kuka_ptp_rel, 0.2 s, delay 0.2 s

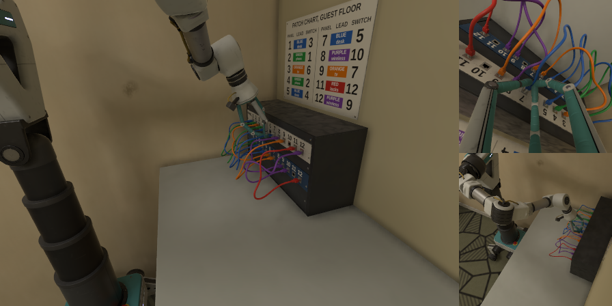R joints 99 22 -122 99 65 -53 -9, 690 -17 1012, 42 7 -90, -16 99 0, 1, tips 0 -14 199, 3 0 199, -3 0 200. Torso joints 492. Base. Camera 395 -685 1262, 22 89 -40, 96 -27 -6

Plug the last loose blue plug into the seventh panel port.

PTP_REL {A1 -0.04, A2 -0.03, A3 0.03, A4 -0.24, A5 0.13, A6 0.06, A7 -0.23}
GRIP(71.7)
SET_thumb({thumb_x 0.0, thumb_y 7.4, thumb_z -5.3})
SET_index({index_x -8.2, index_y -4.2, index_z -9.1})
SET_middle({middle_x 8.1, middle_y -5.0, middle_z -9.1})
